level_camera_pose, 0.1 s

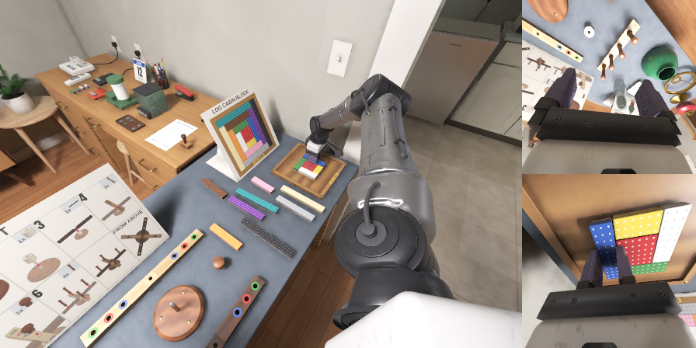R 231 674 720, 0 100 0, -60 0 -80, 24. L -321 376 -59, 0 100 0, -19 0 -98, 94. Base. Head -79 47. Camera 710, 0 73 68, 100 0 0
R558669430500600500440500420024 L420594235500600500481500402094 B500500500 E500500

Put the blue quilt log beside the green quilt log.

R558669430500600500440500420037
